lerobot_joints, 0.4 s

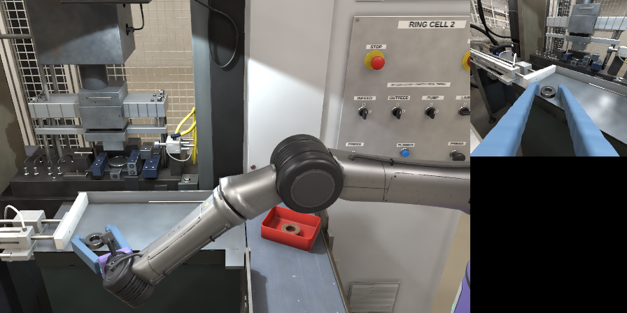R joints -50 75 55 -88 57 125, 991 604 28, 89 -24 -38, -26 -97 0, 69. Torso joints 207. Camera 13 1017 833, 61 -63 -47, -72 -69 0
{"j1.pos": -49.8, "j2.pos": 75.0, "j3.pos": 55.2, "j4.pos": -87.9, "j5.pos": 57.0, "j6.pos": 124.7, "grip.pos": 36, "t1.pos": 207.0}

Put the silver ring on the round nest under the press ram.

{"j1.pos": -49.8, "j2.pos": 75.3, "j3.pos": 54.9, "j4.pos": -87.8, "j5.pos": 57.2, "j6.pos": 124.3, "grip.pos": 25, "t1.pos": 206.9}
